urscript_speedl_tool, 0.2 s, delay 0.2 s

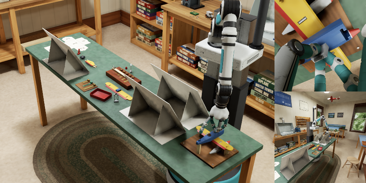R 438 1274 1650, -6 100 -4, 61 0 -79, 5, tips 0 -11 145, 100 -33 140, 6 8 146, -6 8 146, -89 -29 145. Base. Camera 1395, 0 53 85, 100 0 0

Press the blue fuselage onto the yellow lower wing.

speedl(in_tool([0.003, -0.001, 0.021, 0.00, 0.00, 0.00]), a=5)
rq_move(244)
set_thumb([0.000, 0.000, 0.000])
set_index([0.000, 0.000, 0.000])
set_middle([0.000, 0.000, 0.000])
set_ring([0.000, 0.000, 0.000])
set_little([0.000, 0.000, 0.000])
set_base([0.000, 0.000, 0.00])
